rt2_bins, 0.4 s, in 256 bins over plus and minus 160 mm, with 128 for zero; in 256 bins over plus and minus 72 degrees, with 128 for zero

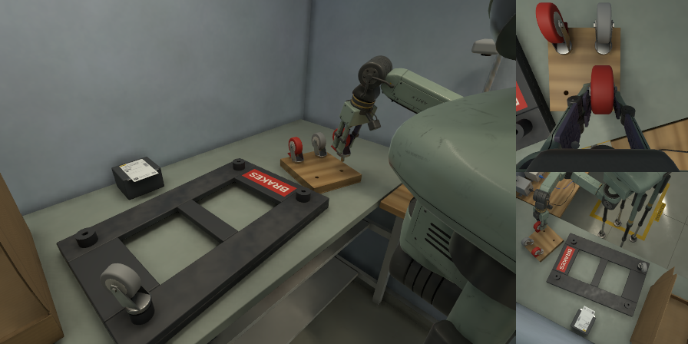R 717 -160 131, 30 2 -95, 8 -100 0, 33. Base. Camera 18 380 511, 82 -29 -50, -34 -94 -1

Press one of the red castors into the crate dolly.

0 100 172 135 128 128 131 254 128 128 128
